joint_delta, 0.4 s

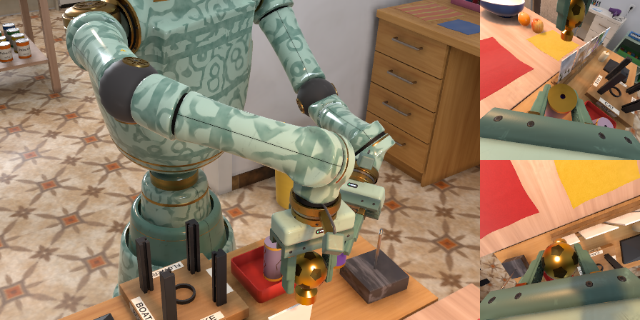R joints 103 32 -106 56 -109 97 -162, 625 -301 206, 0 0 -100, -42 -91 0, 54. L joints 50 -6 -37 66 76 -68 155, 575 -143 148, 22 -81 -54, -96 -27 1, 37. Torso joints 310. Base. Camera 986 -872 816, -56 64 -52, 75 66 1

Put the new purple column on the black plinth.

R500500500501500500500490 L549583542568615384549491 B500500500
